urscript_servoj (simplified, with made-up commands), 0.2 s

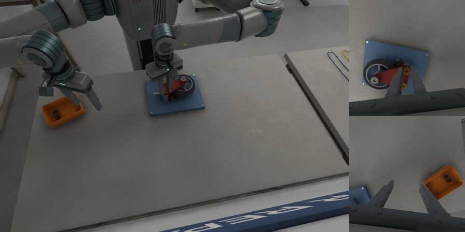R joints 93 69 -73 126 102 -105 -86, 451 -373 930, 0 0 -100, -59 -81 0, 80. L joints 101 9 -91 110 100 -87 109, 466 -65 884, 0 0 -100, 15 -99 0, 24. Torso joints 562. Base. Camera 896 -216 1508, -42 20 -88, 38 92 2
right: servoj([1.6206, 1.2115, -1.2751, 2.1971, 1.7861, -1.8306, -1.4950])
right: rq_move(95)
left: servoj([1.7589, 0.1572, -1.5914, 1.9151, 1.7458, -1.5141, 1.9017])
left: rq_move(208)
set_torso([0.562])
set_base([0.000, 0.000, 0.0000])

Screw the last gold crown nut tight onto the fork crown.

right: servoj([1.6212, 1.2109, -1.2748, 2.1961, 1.7867, -1.8314, -1.4953])
left: servoj([1.7408, 0.1554, -1.5756, 1.9139, 1.7349, -1.5335, 1.6003])
left: rq_move(255)
